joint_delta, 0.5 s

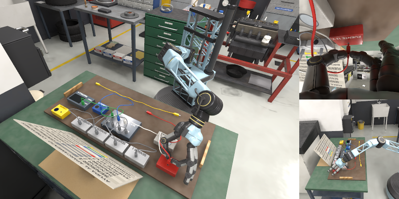R joints -24 64 71 54 -100 72 -20, 812 696 77, 70 14 -70, -19 98 1, 5, tips 0 -17 158, 30 94 176, 0 11 160, -30 94 176. Torso joints 240. Base. Camera 1082 889 704, -44 -58 -68, -83 56 5

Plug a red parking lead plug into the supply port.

R502502495507499495508495t500510495i500500500m500484491r500500500 B500500500
